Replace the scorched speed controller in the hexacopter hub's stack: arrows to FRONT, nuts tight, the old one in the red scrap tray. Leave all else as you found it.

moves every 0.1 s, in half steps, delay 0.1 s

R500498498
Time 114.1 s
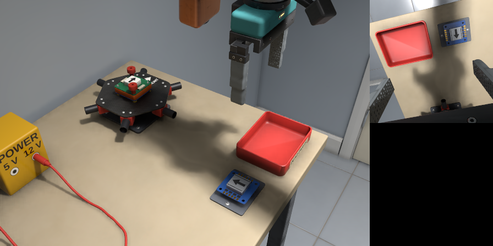C540 R523592377500600500441500419110

R494498503504500502500
R480498514507502507500
R458500529514502514500
R433502548519504523500
R411506563525506527500
R394508575526506532500
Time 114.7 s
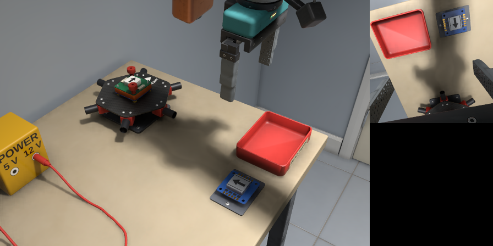C540 R516593382493600507440501420110

R385512582526508530500
R380516585524506529500
R380520585519508525500
R382526584515506522500
R387528580510506517500
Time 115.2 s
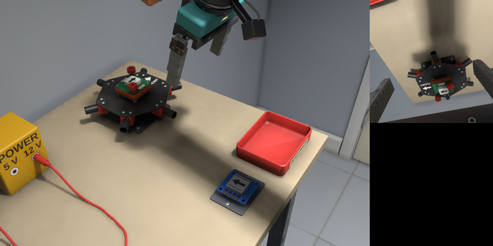C540 R494596397476595522436502423110

R394532573506506513480
R411528561505506509500
R431524548
R456514531
R476506515500502502500
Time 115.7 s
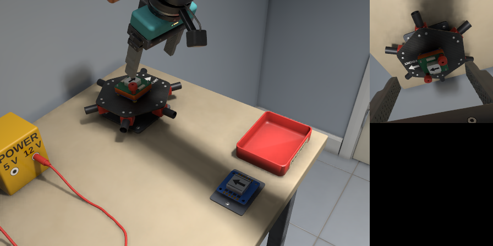C540 R476602410471592527434500425090

hold
hold
R500498500
hold
hold
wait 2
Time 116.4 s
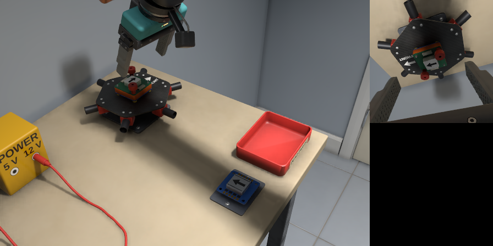C540 R474602411470592526433500426090

R502496496
R502494496
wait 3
R500498498500500500460
R498500498497500496460
R496502498493498491460
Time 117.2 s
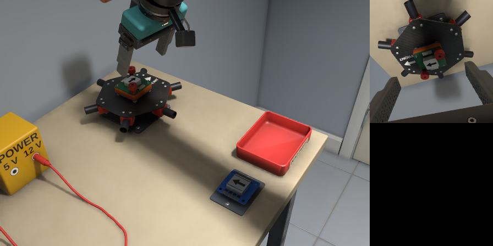C540 R474602411470592526433500426069

R490506499486498484473
R486508498481498477500
R482512498475498473500
R480516495474498468500
R480522495472498468500
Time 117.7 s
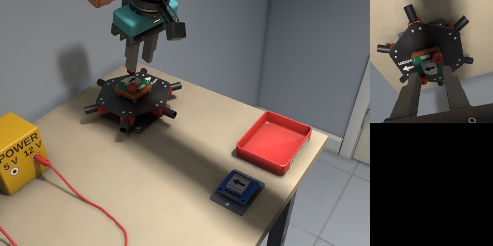C540 R471604411482597516434500425031

R482530496474498468500
R486540498479498475500
R490546499484498482500
R496546498
R500542498
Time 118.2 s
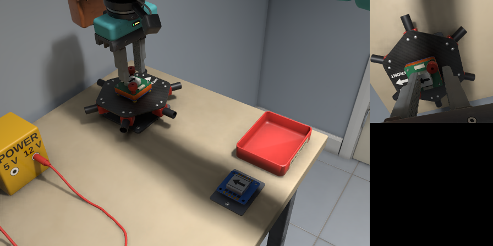C540 R468611411499600502435501424031

R500528498
hold
R500504498
hold
hold
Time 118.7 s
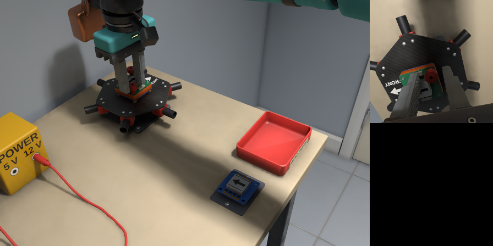C540 R468616410500600500435500424031

hold
R502498498500500500469
hold
hold
hold
R500498498
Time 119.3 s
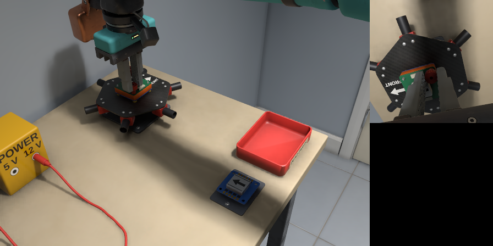C540 R468616410500600500435500424017

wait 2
R500498498500454500500
R500498498500408500500
R500498498500368500500
R500498498500350500500
R500498498500346500500
R500498498500344500500
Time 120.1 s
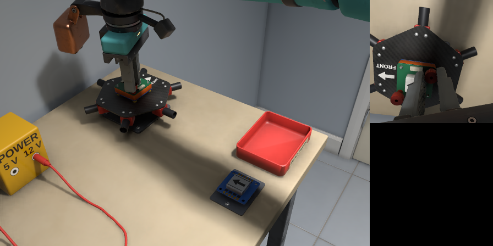C540 R468616410500600500494501400017

R500498498500344500500
R500498498498344500500
R500498498498342500500
R500498498500342500500
R500498498500342500500
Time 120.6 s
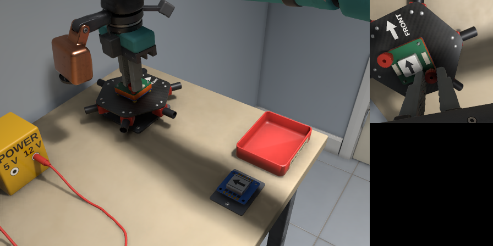C540 R468616411500600500583500444017

R500498498500344500500
R500498498500344500500
R500498498500352500500
R500498498500388498500
hold
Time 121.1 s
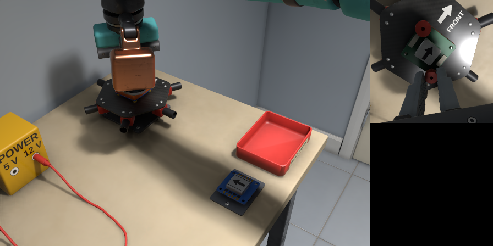C540 R468616411500600500591500541017

hold
hold
R500498498500498500500
hold
hold
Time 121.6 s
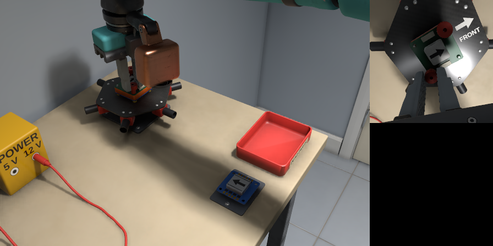C540 R468616411500600500581500559017

R500498498500502500510
R502498498500512500508
R502498498500550500500
R502498498500594500500
R502498498500630500500
R500498498500648500500
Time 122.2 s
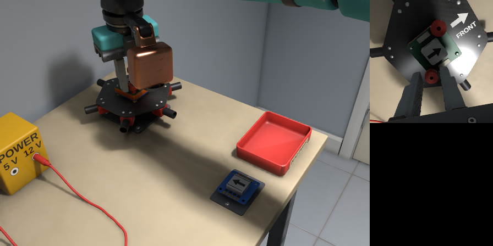C540 R468616410500600500594500534025

R500498498500654500500
R502496498500656500500
R502496498500656502500
R502496498502656502500
R502498498502656500500
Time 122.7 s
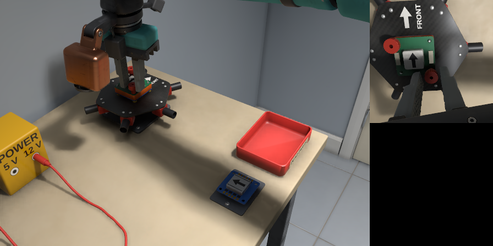C540 R468616410500600500579500438025

R500498498500656500500
R500498498500656500500
R500498498500656500500
R502496498502656500500
R502496498502656500500
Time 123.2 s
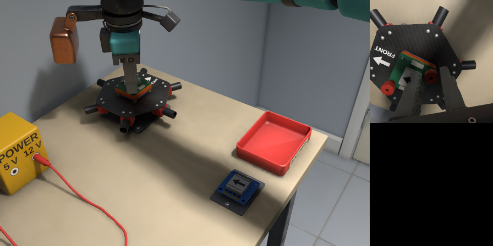C540 R468616410500600500487500401025

R502496498502656500500
R500498498500656500500
R500498498500656500500
R500498498500656500500
R502498498500656500500
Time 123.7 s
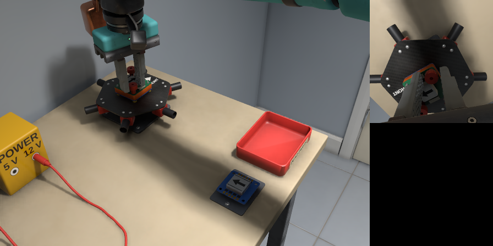C540 R468616410500600500408500460025

R502496498500658500500
R502498500500658498500
R500498500500656498500
R500498500500656498500
R500498498500656500500
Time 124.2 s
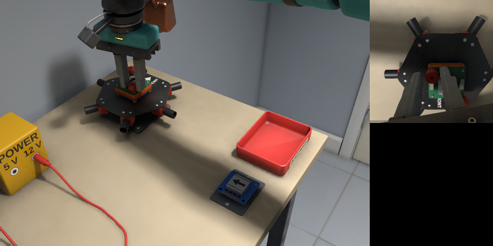C540 R468616411500600500419500558025

R500496498500656500500
R502496498500656500500
R500496498500656500500
R500498498500648500500
R500498498500610500500
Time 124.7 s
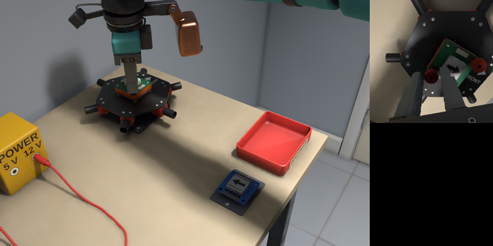C540 R468616410500600500509500600025

R502498498500566500500
hold
R502498498500510500475
hold
hold
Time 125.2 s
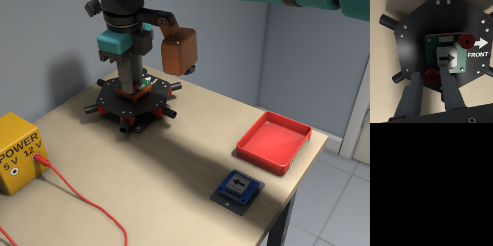C540 R468616410500600500546500589016

hold
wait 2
R500498498500454500500
R500498498500406500500
R500498498500366500500
R500498498500350500500
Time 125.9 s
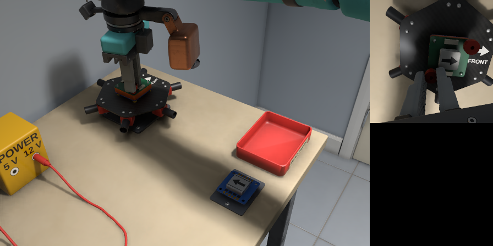C540 R468616410500600500512500599016

R500498498500346500500
R500498498500344500500
R500498498500344500500
R500498498500344500500
R500498498500344500500
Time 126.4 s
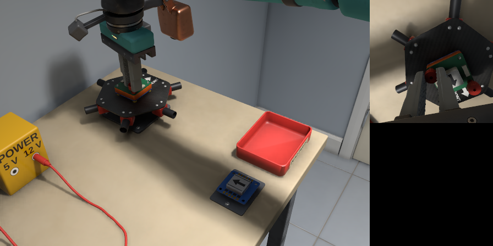C540 R468616411500600500422500562016

R501498496500342500500
R501498496500342500500
R501498496500342500500
R502498496500344500500
R502498496500344500500
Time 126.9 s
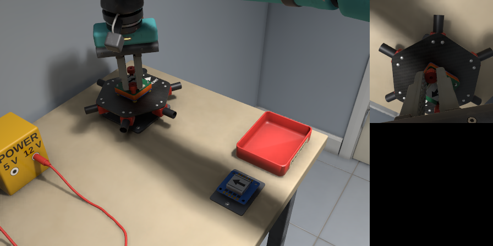C540 R468616411500600500407500464016

R502498496500344500500
R502498496500342500500
R502498496500342500500
R502498496498342500500
R502498498498344500500
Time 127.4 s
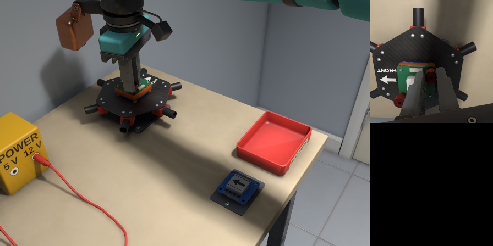C540 R468616411500600501484501401016

R502498498500344500500
R502498498500344500500
R502498498500344500500
R502498498500342498500
R502498498500342498500
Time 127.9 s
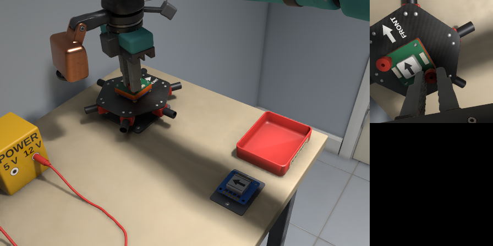C540 R468616410499600500577501436016

R502498498500342498500
R502498498500344500500
R502498498500344500500
R502498498500352500500
R502498498500388500500
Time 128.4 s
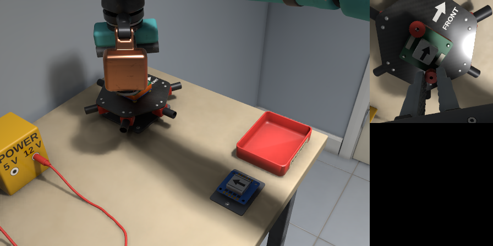C540 R468616410500600500594501533016

hold
hold
hold
hold
hold
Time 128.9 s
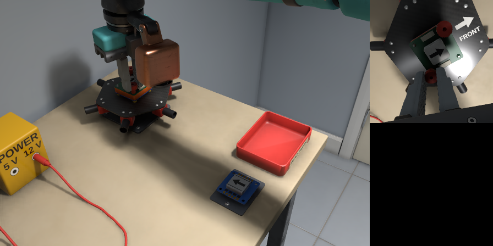C540 R468616410500600500581501558016

R500498498500502500510
R500498498500512500509
R500498498500550500500
R500498498500594500500
R500498498500630500500
R502498498500646500500
